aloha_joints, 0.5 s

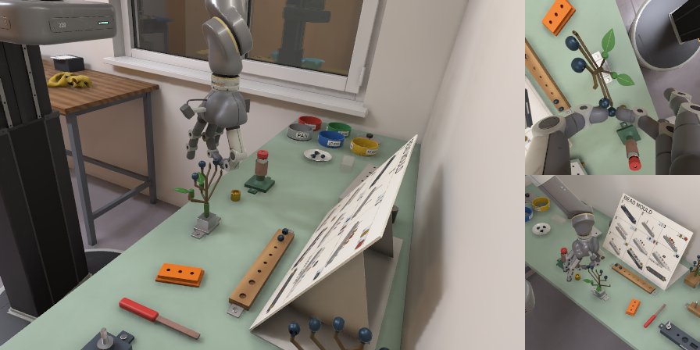R joints -37 58 -40 116 -101 -39 -7, 523 7 138, 0 -3 -100, -82 58 -2, 9, tips 0 -18 158, 30 94 176, 0 14 160, -30 95 176. Torso joints 941. Camera 796 -663 494, -22 86 -46, 95 29 9
[-0.641, 1.007, -0.700, 2.025, -1.764, -0.689, -0.124, 0.06, 0.000, -0.018, 0.158, 0.030, 0.094, 0.176, 0.000, 0.014, 0.160, -0.030, 0.095, 0.176, 0.941]

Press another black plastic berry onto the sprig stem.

[-0.654, 1.020, -0.709, 2.017, -1.780, -0.692, -0.098, 0.00, 0.000, -0.016, 0.156, 0.030, 0.094, 0.176, 0.000, 0.010, 0.157, -0.030, 0.095, 0.176, 0.941]
